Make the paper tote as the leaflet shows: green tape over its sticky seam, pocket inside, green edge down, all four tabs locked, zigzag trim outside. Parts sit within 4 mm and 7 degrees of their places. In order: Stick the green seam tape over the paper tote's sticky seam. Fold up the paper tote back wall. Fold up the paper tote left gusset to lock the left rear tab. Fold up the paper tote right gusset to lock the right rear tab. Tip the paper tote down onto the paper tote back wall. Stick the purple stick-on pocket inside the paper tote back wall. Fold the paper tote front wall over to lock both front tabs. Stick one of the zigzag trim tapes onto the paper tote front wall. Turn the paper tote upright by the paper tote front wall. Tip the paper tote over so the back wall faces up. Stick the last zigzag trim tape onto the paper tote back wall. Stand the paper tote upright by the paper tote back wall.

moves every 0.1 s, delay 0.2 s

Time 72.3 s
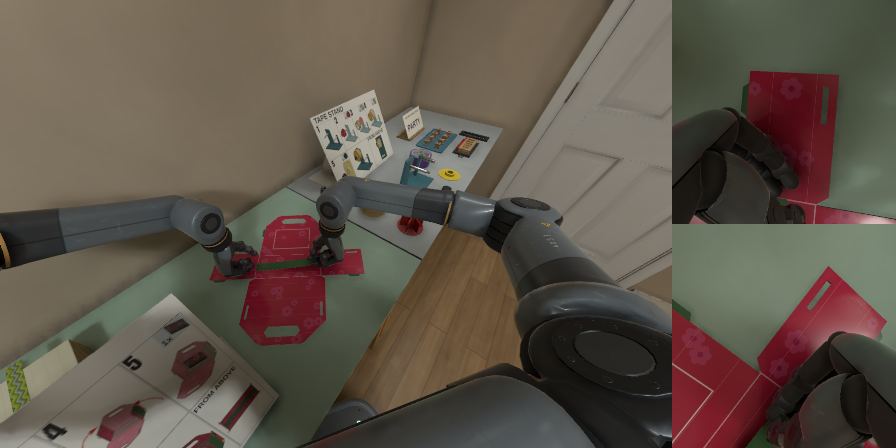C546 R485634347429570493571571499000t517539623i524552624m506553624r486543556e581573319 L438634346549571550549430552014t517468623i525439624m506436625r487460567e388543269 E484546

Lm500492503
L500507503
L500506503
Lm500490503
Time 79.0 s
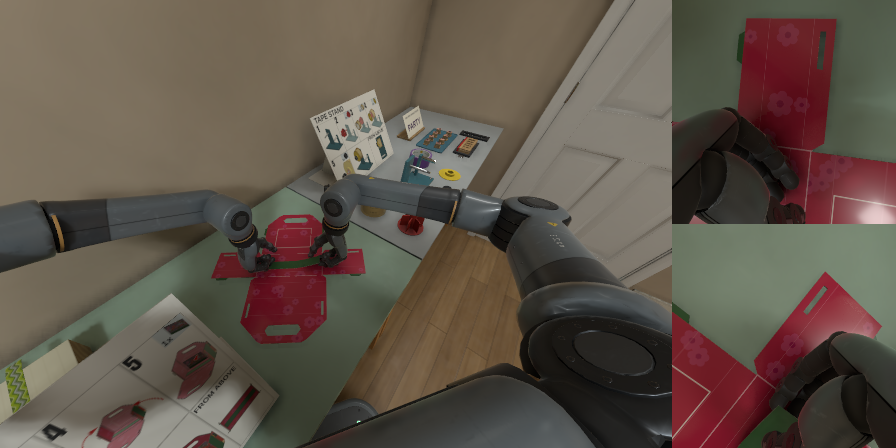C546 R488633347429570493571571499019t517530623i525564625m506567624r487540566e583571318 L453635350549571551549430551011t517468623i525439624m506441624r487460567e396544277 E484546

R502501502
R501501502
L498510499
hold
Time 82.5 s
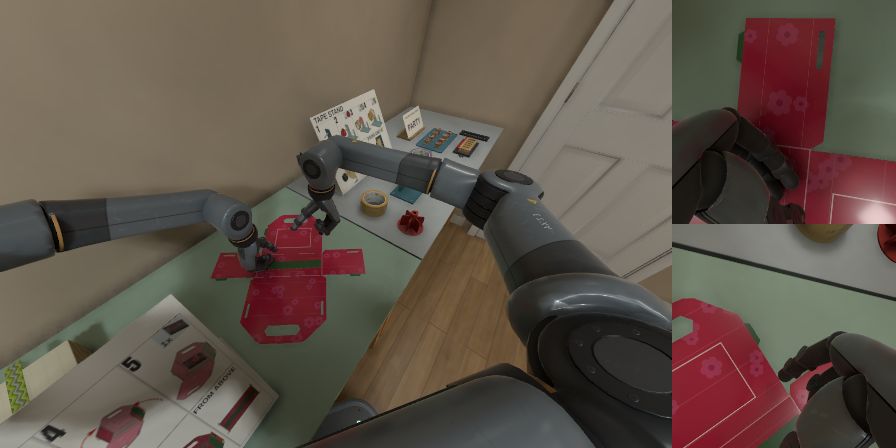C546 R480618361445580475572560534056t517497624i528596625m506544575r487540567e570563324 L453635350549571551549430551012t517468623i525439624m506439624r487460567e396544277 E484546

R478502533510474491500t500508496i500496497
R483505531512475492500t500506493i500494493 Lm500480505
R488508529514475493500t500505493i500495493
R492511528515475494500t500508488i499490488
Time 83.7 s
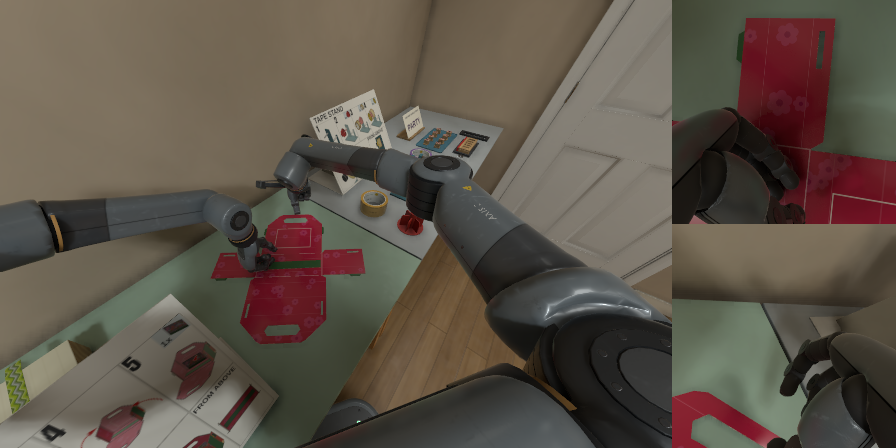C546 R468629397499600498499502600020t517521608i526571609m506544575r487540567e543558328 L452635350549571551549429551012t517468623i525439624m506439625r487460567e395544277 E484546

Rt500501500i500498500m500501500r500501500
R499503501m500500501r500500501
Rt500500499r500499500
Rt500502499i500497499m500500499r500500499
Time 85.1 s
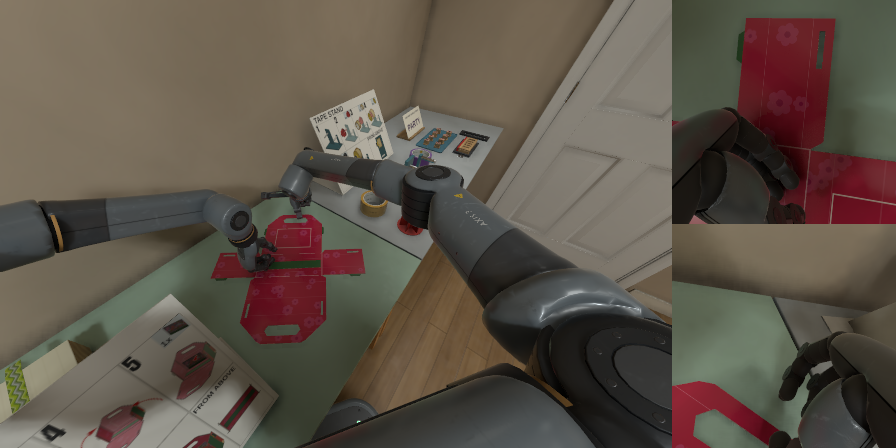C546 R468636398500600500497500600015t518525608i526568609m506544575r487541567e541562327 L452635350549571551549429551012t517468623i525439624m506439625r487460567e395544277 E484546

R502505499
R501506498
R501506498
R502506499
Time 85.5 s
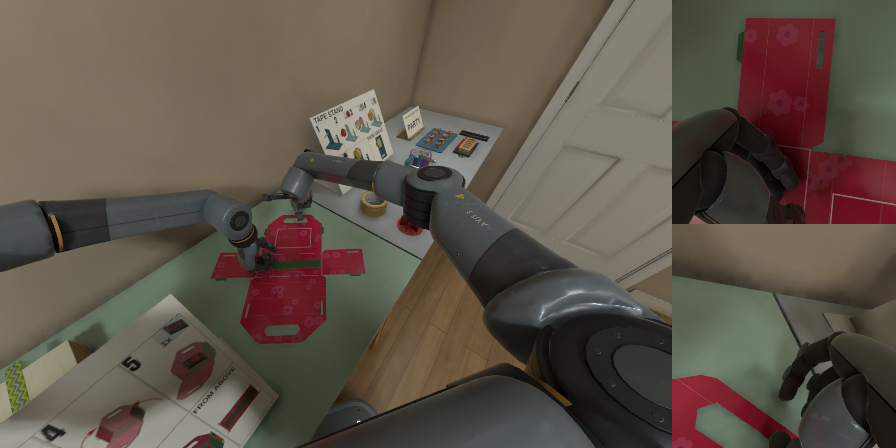C546 R469637397500600500497500600015t518525608i526568609m506544575r487541567e542563327 L452635350549571551549429551012t517468623i525439624m506439625r487460567e395544277 E484546

R502506499
R501506500
R500507501
R499507501
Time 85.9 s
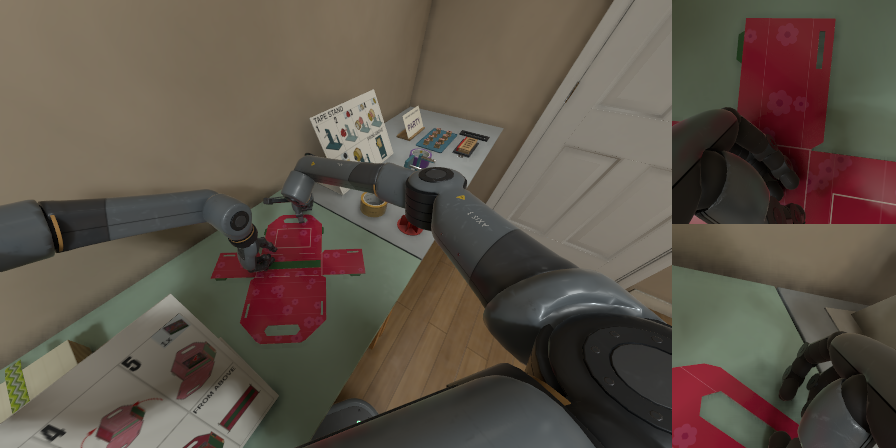C546 R470640396500600500497500600015t518525608i526568609m506544575r487541567e543563327 L452635350549571551549429551012t517468623i525439624m506439625r487460567e395544277 E484546

R499507501
R499507501
R499501501
hold
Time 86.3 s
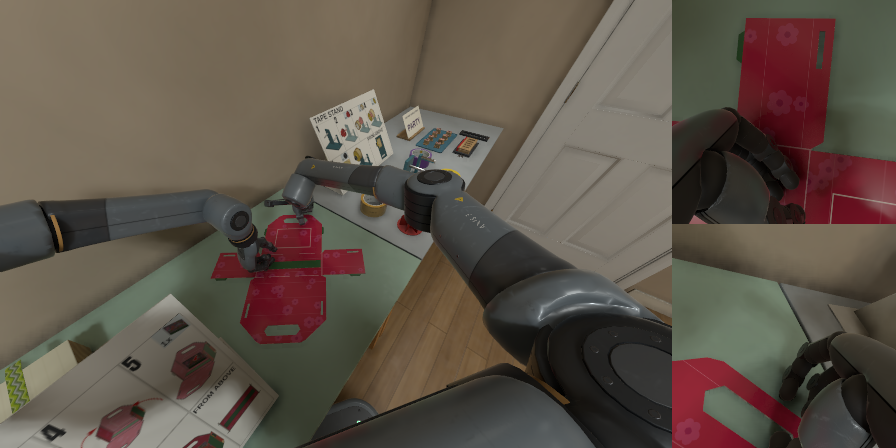C546 R470641396500600500497500600014t517525608i526568609m506544575r487541567e543564327 L452635350549571551549429551012t517468623i525439624m506439625r487460567e395544277 E484546

hold
L499509499
hold
hold
Rt500504500i500496500
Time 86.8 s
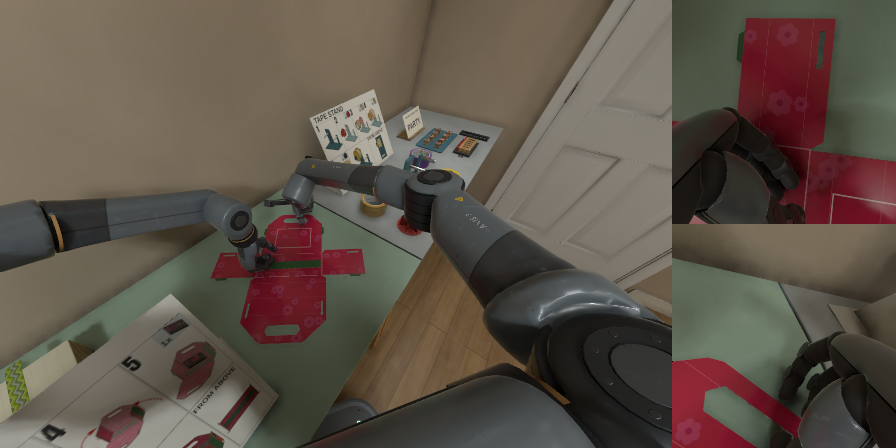C546 R470641396500600500497500600014t517525608i526568609m506544575r487541567e543564327 L452635350549571551549429551012t517468623i525439624m506439625r487460567e395544277 E484546

Rt500505500i500495500 L498510499
Ri500495500
R499502501i500495500
Ri500498500
Rt500501500i500501500
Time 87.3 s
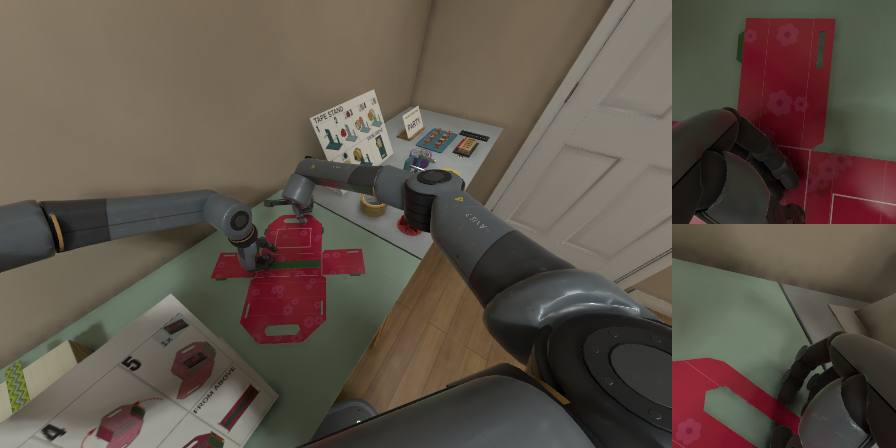C546 R470641396500600500497500600007t518530608i525563609m506544575r487541567e543564327 L452635350549571551549429551012t517468623i525439624m506439625r487460567e395544277 E484546

R499503500t500502500i500501500
Rt500503500
Rt500503500
Rt500503500
Rt500503500
hold
R500504501t500502500
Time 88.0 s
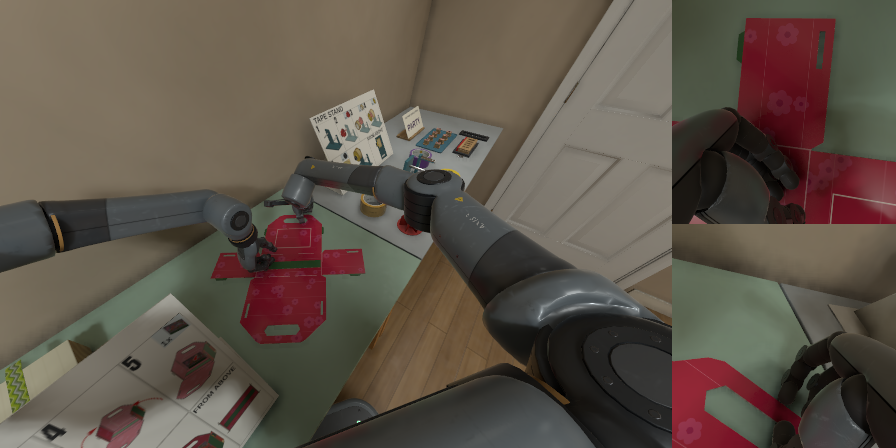C546 R470641396500600500497500600003t518534608i525564609m506544575r487541567e542564327 L452635350549571551549430551012t517468623i525439624m506439625r487460567e395544277 E484546

Rt500499499i500498499m500500499r500500499
R499503502500500499500t500501498i500495498m500500497r500500497
Rt500503497i499493497
R500503501i500494498m500500497r500500497 Lm500481504
Rt501505498m500500497r500500497
Rm500500497r500500497
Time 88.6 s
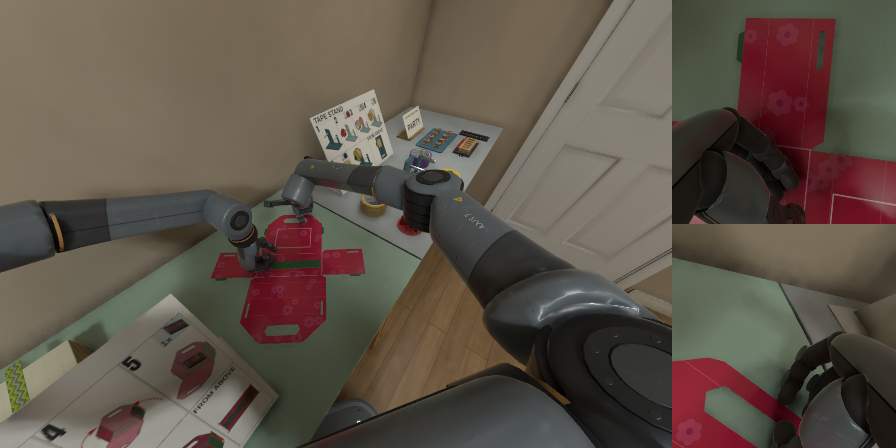C546 R470642396500600500497500600003t517534607i525563608m506544573r487541564e542564327 L452635350549571551549430551012t517468623i525439624m506439625r487460567e395544277 E484546

Rm500500497r500500497
Rm500500497r500500497
R499502500500500500500
R500498500502500500500m500500497r500501497
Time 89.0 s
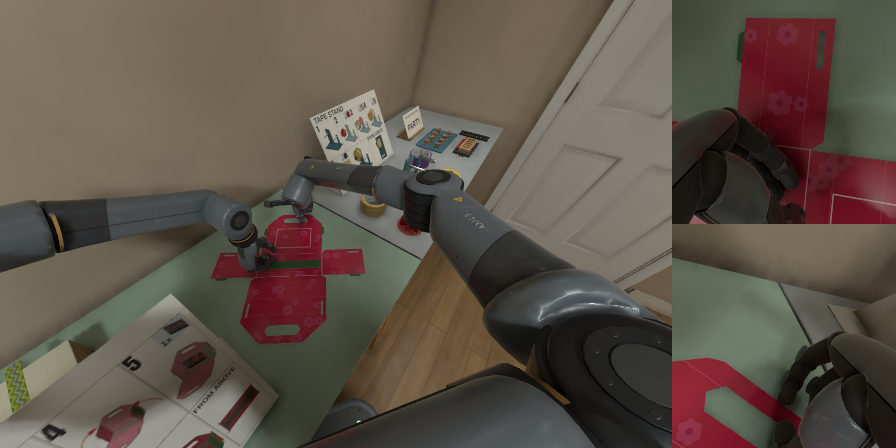C546 R470642396500600500497500600003t518534607i525563609m506544569r487541561e542564327 L452635350549571551549429551012t517468623i525439624m506439625r487460567e395544277 E484546

R500493500503499500500
R500490499504499500500m500500497
R500487498506500500500m500501498r500501499
R500482497511500500500
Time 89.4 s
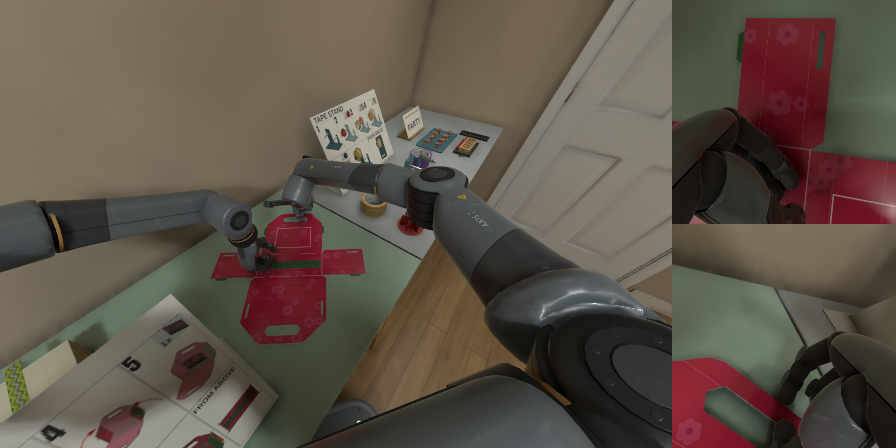C546 R470639396500600504497496600003t518534607i525563609m506544565r487542557e544563327 L452635350549571551549430551012t517468623i525439624m506440624r487460567e395544277 E484546

R500478494515500500500t500502499i500494497r500501499
R500476491516500500500i500494497
R499477490515500500500t500501500
R498488493509499500500
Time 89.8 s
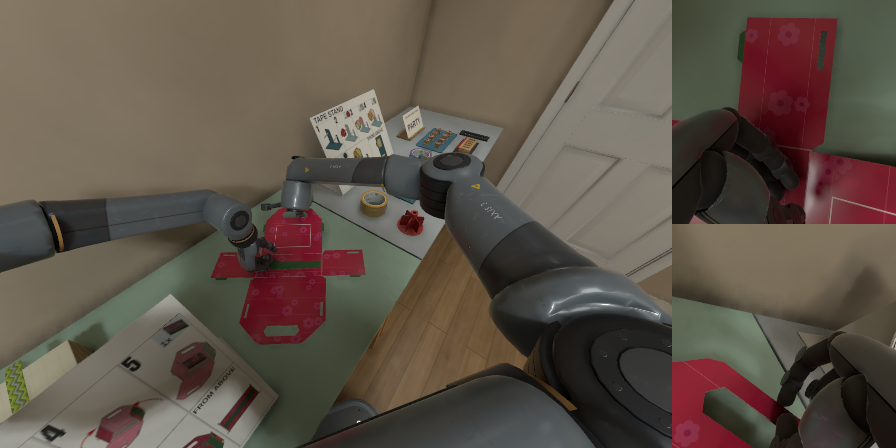C546 R470630395499598522497478597000t518538605i525562609m506545564r486543556e548557328 L452635350549571551549430552012t517468623i525439624m506440624r487460567e395544277 E484546

Rt500501500
R498502499i500494497 Lm500480504
hold
R499501501500500500500t500501500
hold
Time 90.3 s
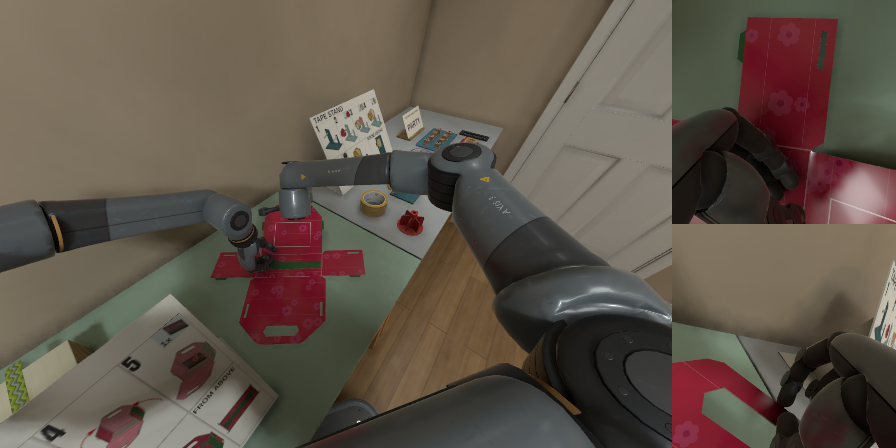C546 R470625393499594533497467594000t518540605i525561608m506545564r486543556e550553328 L452635350549571550549430552012t517468623i525439624m506440624r487460567e395544277 E484546

Ri500494498
Rt500501500
Ri500494498 Lm500480505
Rt500502500
Ri500493497
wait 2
R499494495503500500500
R499486490506500500500
R499483487507499500500 L498509499
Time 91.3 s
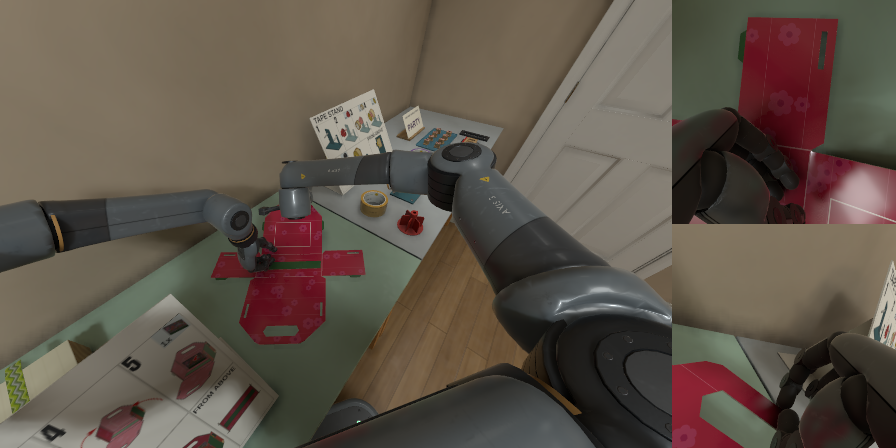C546 R471625394499594533498467594000t518542605i525559609m506545564r486543556e550553328 L452635350549571551549430552012t517468623i525439624m506439625r487460567e395544277 E484546

R499484487506499500500
R498485486507499500500
R498487486507500500500 Lm500481504
R498493491504500500500
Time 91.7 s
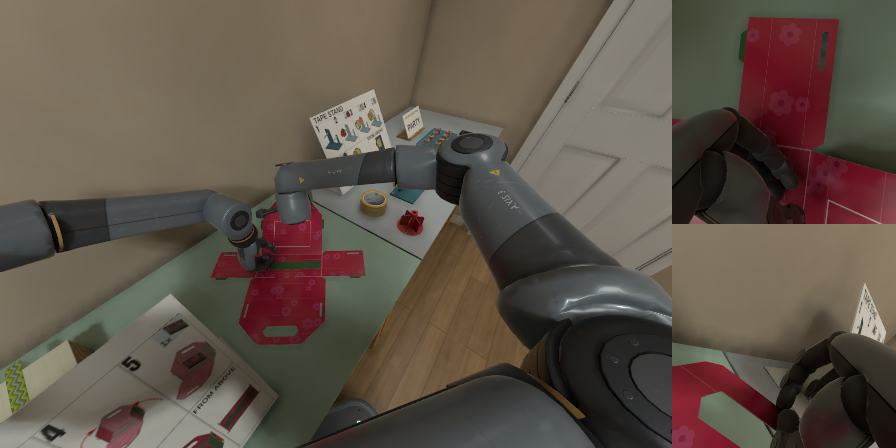C546 R471617390498591542498458591000t518542605i525559609m506545564r486543556e553549328 L452635349549571551549430552012t517468623i525439624m506439625r487460567e395544277 E484546

hold
hold
R498503499500499499500
hold
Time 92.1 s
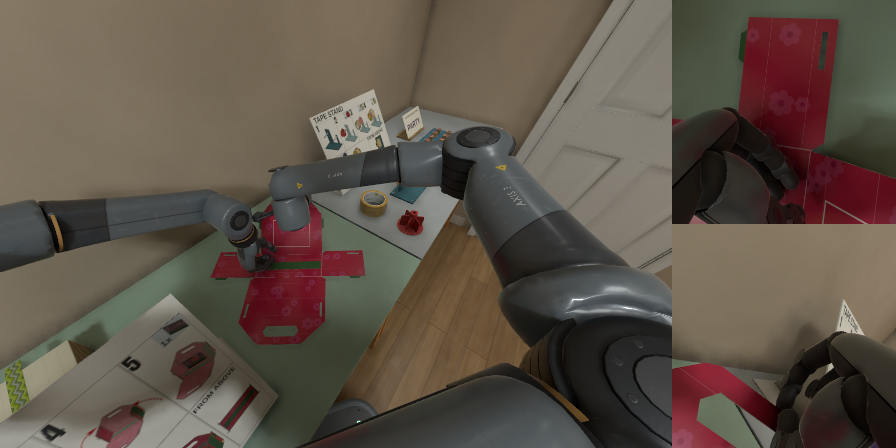C546 R471613386498587549498451587000t518542605i525558609m506545564r486543556e554547328 L452635349549571551549430551012t517468623i525439624m506439625r487460567e395544277 E484546

R499501501500500500500 Lm500481503
hold
Rt500502500i500494498 Lm500482503
Lm500481504
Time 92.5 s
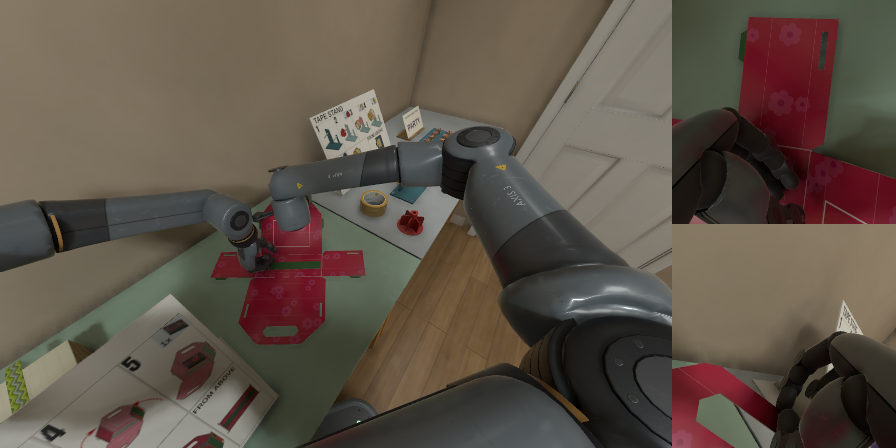C546 R471612386498587549498451587000t518542605i525557608m506545564r486543556e554547328 L453635349549571551549430551012t517468623i525439624m506439625r487460567e395544277 E484546

hold
Rt500499500i500496498m500499501r500499502
R498503499t499495501i500498499m500499505r500498506
Rt499493502i500501500m500498508r500499507
R498503499499499499500t499493502m500499508r500500507 Lm500481505
Rm500500506r500499505
Rt500497501i500499499
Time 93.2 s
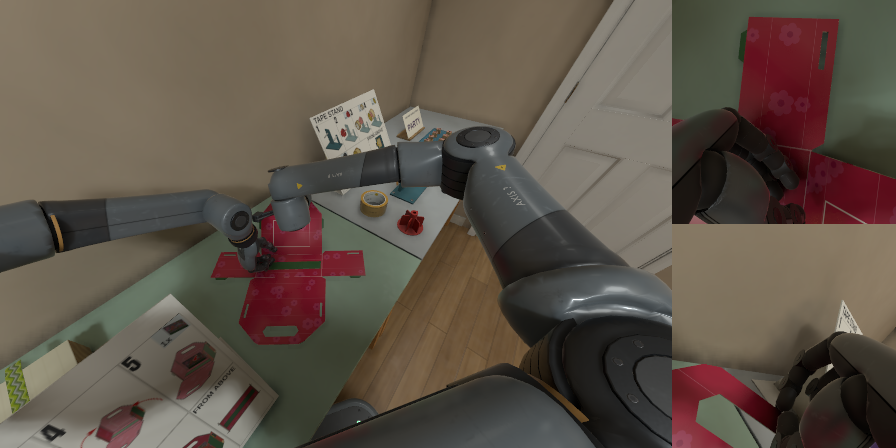C546 R471613386498587549498451587000t518539606i525558609m506544568r487541561e553547328 L452635349549571551549430551012t517468623i525439624m506439624r487460567e395544277 E484546

Rt500496500i500503500
Rr500500501
hold
hold
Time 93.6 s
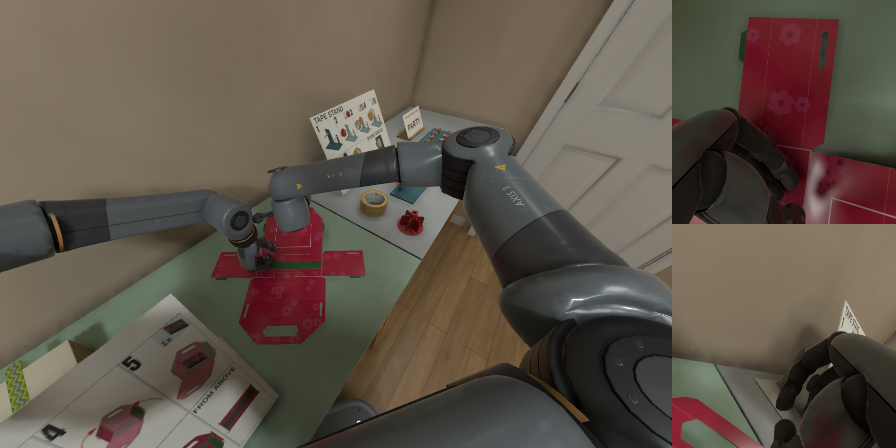C546 R471613386499587549497451587000t517534608i525559609m506544574r487540566e553547328 L453635350549571551549429551012t517468623i525439624m506439625r487460567e395544277 E484546

R499501503t500496500i500503500
R499500503t500499500i500501500
R499496502t500494500i500505500
R499491503t500499500i500502500
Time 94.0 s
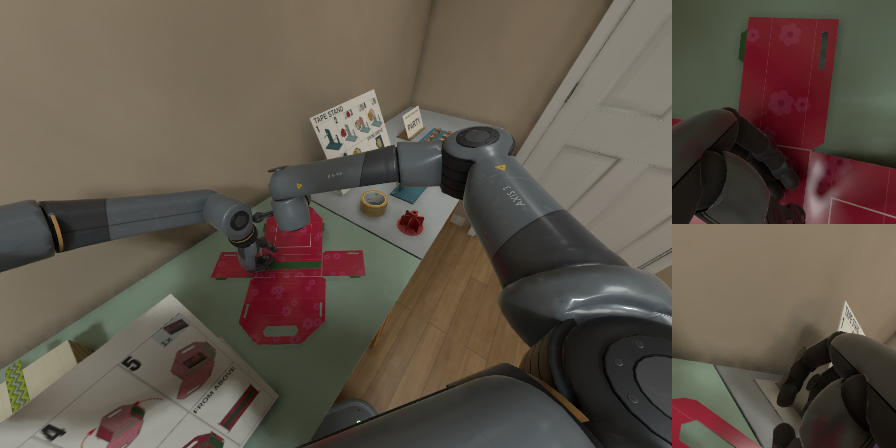C546 R471613386499587549497451587006t517530607i525562609m506544574r487540567e553547328 L453635350549571551549429551012t517468623i525439624m506439625r487460567e395544277 E484546

R500486503t500494501i501506500
R500484503t500495500
R499488503t500496500 Lm500482504
hold
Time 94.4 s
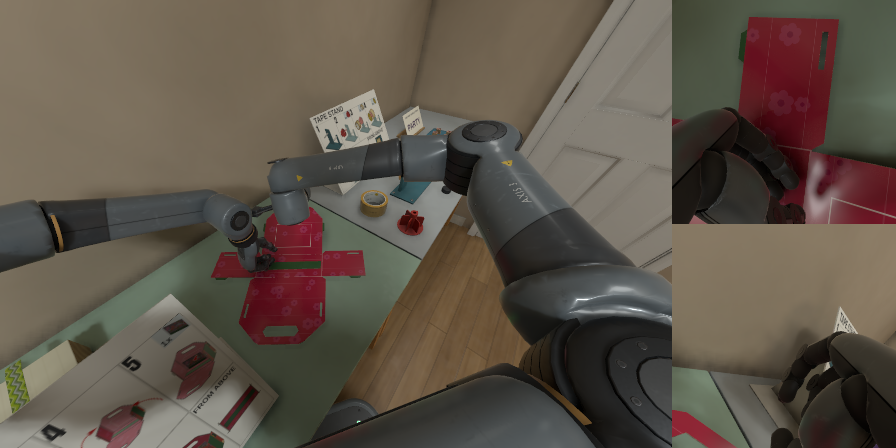C546 R471608387499587549497451587013t517526608i526567609m506544574r487540567e554545328 L453635350549571551549429551012t517468623i525439624m506439625r487460567e395544277 E484546

hold
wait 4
R500502502
hold
Lm500483504
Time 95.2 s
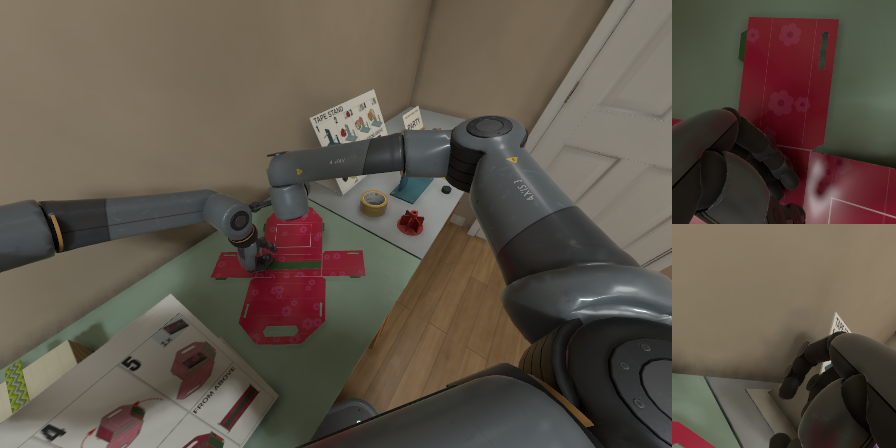C546 R471605387498587549497451587016t517523608i526569609m506544574r487540567e555543328 L453635350549571551549430551012t517468623i525439624m506439625r487460567e395544277 E484546

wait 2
Rt500498503i500503504m500500503
Rt500491510i501513512m500503517
Rt500478515i502526515m500522539
Rt500471512i502528510m500545545
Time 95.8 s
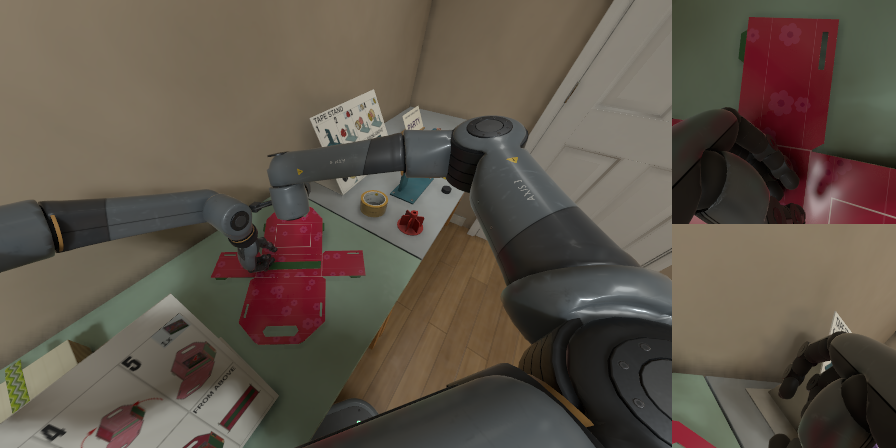C546 R471606387498587549497451587019t517522610i526571612m506543577r487540567e555543328 L453635350549571551549430551012t517468623i525439624m506439625r487460567e395544277 E484546

Rt500475504i502521502m500554531
hold
Rt500493498i500504499m500523500
hold
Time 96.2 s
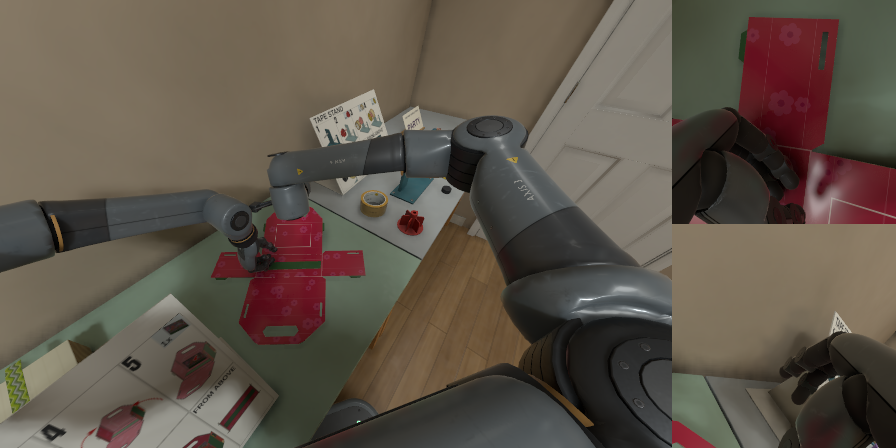C546 R471606387499587549497451587090t517492623i529604624m506592626r487540567e555543328 L453635350549571551549430551012t517468623i525439624m506439625r487460567e395544277 E484546

hold
R504505502493507506500t500503501i500497501m500498499
R509508503486513513500t500507502i500498501m500498500
R511510504484515516500i499494501m500495500
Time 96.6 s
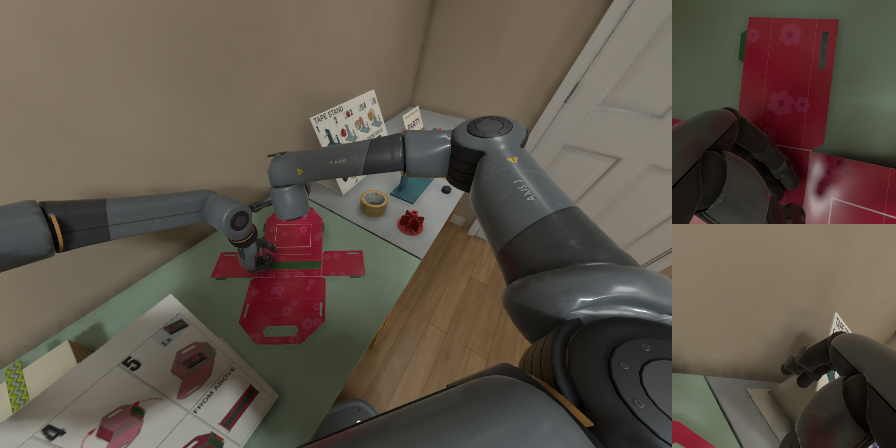C546 R471606387498588547499453588096t517487622i529606624m506607625r487540567e555543328 L453635350549571551549430551012t517468623i525439624m506439625r487460567e395544277 E484546

R511510504484515516500t500507501i499494501m500495500
R511510503483515515500t500505500i500496500m500495500
R511510503483515515500t500504500i500498499m500493500
R511510503484515515500t500503500i500496498
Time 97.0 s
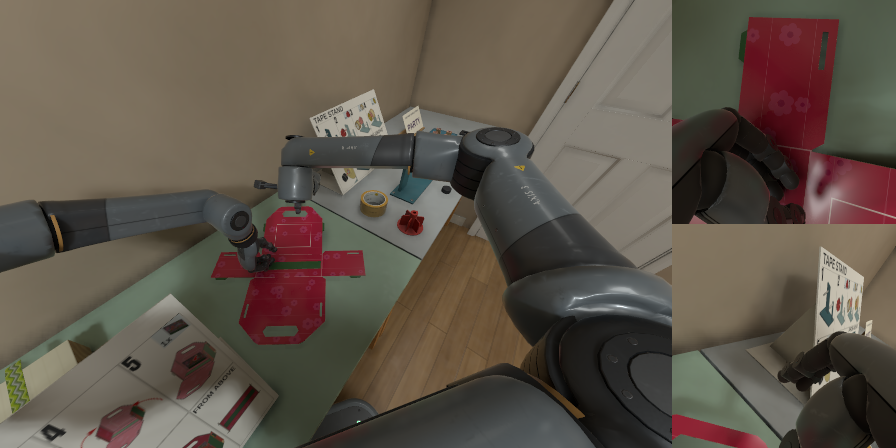C546 R476610387485595527529478593086t517496624i528596627m506601624r487540567e559547328 L452635349549571551549430551012t517468623i525439624m506439625r487460567e395544277 E484546

R511510503484515515500t500504500m500493500
R512510503484515515500t500504500m500495500
R512511502485516515500t500506500i500496499m500493500
R512511502485517515500t500509500i500497500
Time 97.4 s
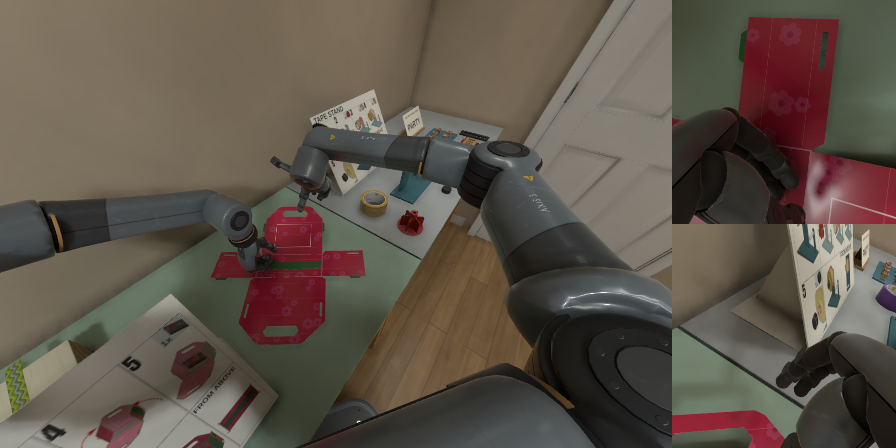C546 R480614387466594509551511585074t517501624i527590625m506593625r487540567e564552327 L453635350549571551549430551012t517468623i525439624m506439625r487460567e395544277 E484546

R511511502485517515500t500506500i499494500m500493500
R511512502486516515500t500508500
R511512501486516515500t500505500i499494500m500493500
R512512501485517515500t500509500
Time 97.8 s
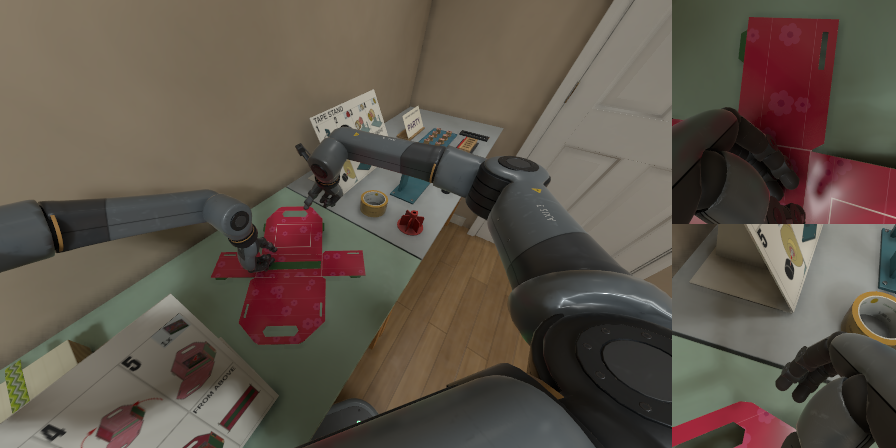C546 R485618387446584499564542564060t517509624i527585625m506585625r487540567e570557326 L453635349549571551549430551012t517468623i525439624m506439625r487460567e395544277 E484546

R511511501486516514500t500503500i500496500m500495500
R506507502492509509500t500503500i500495500m500495500
R502503502497503503500t500499500i500499500m500499500 Lm500482504
R499501501t500505499i500497499m500498499r500500499
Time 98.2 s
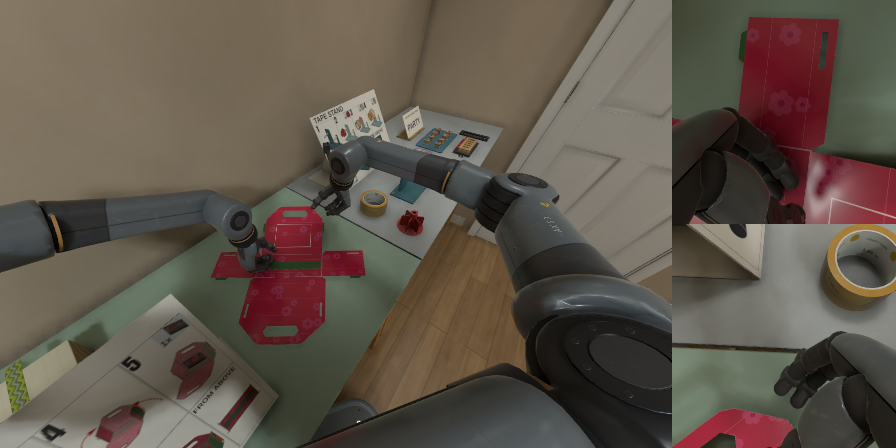C546 R490622387429570498565566537047t517516624i527580625m506579625r487540567e575563323 L452635349549571551549430551012t517468623i525439624m506439625r487460567e395544277 E484546

Rt500501500i500498500m500498500r500500499
Rt500504500i500497500m500497500
Rt500511498i499494499m500494499r500500498
R498505502t499500500i500499500m500500501r500500501
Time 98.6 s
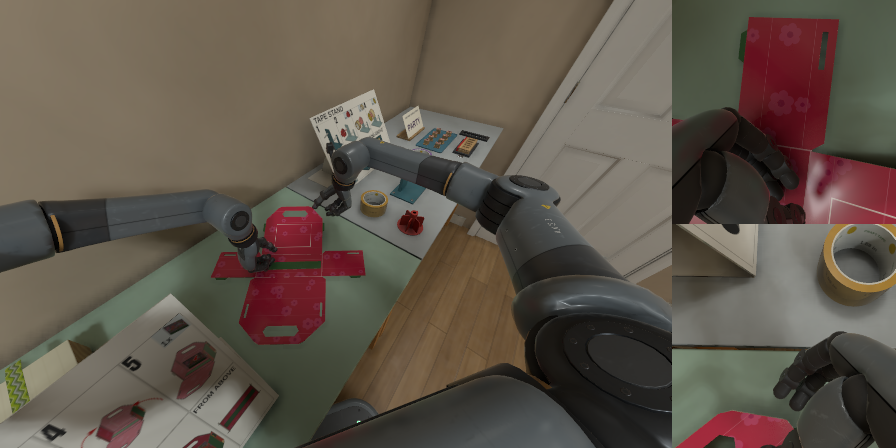C546 R490622387428569499564568536042t517518624i526576625m506576624r487540566e576564323 L453635350549571551549430551012t517468623i525439624m506439625r487460567e395544277 E484546

R496512503t500497500i500501500m500502500
R496517503
R495517502500501500500m500501500
R492514501
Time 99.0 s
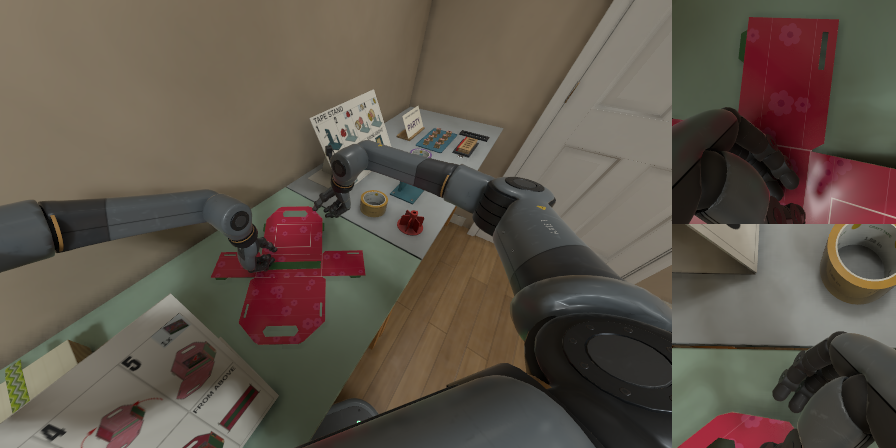C546 R489625388428569498564568536038t517520623i526575625m506575624r487540567e575565323 L453635350549571551549430551012t517468623i525439624m506439625r487460567e395544277 E484546

R487508500
R484503499500500499500
R484499498501499499500
R487492494504496499500m500499500
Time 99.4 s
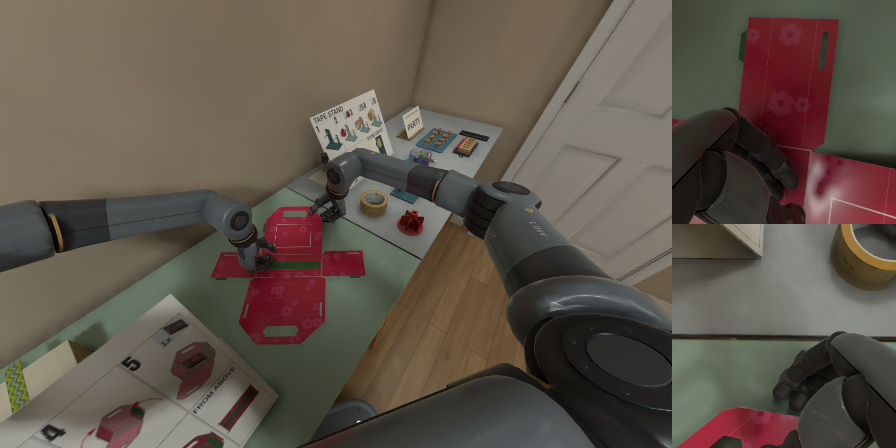C546 R485630387428569499565568535040t517518623i526575625m506576625r487540567e572568323 L452635349549571551549430551012t517468623i525439624m506439625r487460567e395544277 E484546

R493483491509491498500
R497477489512488498500t500503500i500499500
R498477487512487498500t500507499i500497499m500497499r500500498
R498481488512487498500t501512498i500494499m500495498r500500497
